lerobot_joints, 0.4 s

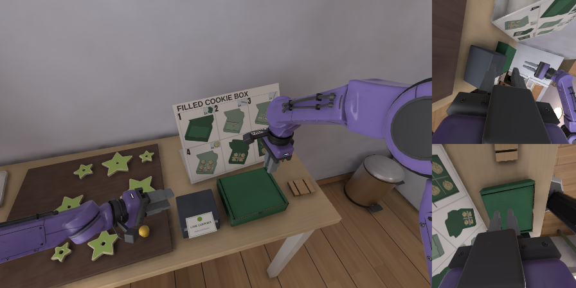R joints 134 -6 12 83 10 -60 101, 565 -131 146, 0 0 -100, -93 -38 0, 16. L joints 150 87 -4 134 17 -1 -39, 434 179 121, 58 -70 -42, 28 -30 91, 36. Torso joints 809. Base. Head 5 45. Camera 131 7 668, 70 6 -71, 9 -100 0
{"right_j1.pos": 133.8, "right_j2.pos": -6.1, "right_j3.pos": 12.5, "right_j4.pos": 82.9, "right_j5.pos": 9.9, "right_j6.pos": -59.5, "right_j7.pos": 100.7, "right_grip.pos": 17, "left_j1.pos": 150.3, "left_j2.pos": 87.3, "left_j3.pos": -3.8, "left_j4.pos": 134.1, "left_j5.pos": 17.2, "left_j6.pos": -1.0, "left_j7.pos": -38.5, "left_grip.pos": 38, "t1.pos": 809.5, "forward.pos": 0.0, "left.pos": 0.0, "turn_left.pos": 0.0, "pan.pos": 4.9, "tilt.pos": 45.1}

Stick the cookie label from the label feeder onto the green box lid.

{"right_j1.pos": 133.7, "right_j2.pos": -6.0, "right_j3.pos": 12.4, "right_j4.pos": 82.8, "right_j5.pos": 9.8, "right_j6.pos": -59.6, "right_j7.pos": 100.6, "right_grip.pos": 17, "left_j1.pos": 165.0, "left_j2.pos": 84.7, "left_j3.pos": -28.3, "left_j4.pos": 135.0, "left_j5.pos": 35.8, "left_j6.pos": -17.1, "left_j7.pos": -60.2, "left_grip.pos": 38, "t1.pos": 809.4, "forward.pos": -0.2, "left.pos": 0.0, "turn_left.pos": 0.0, "pan.pos": 4.9, "tilt.pos": 45.1}
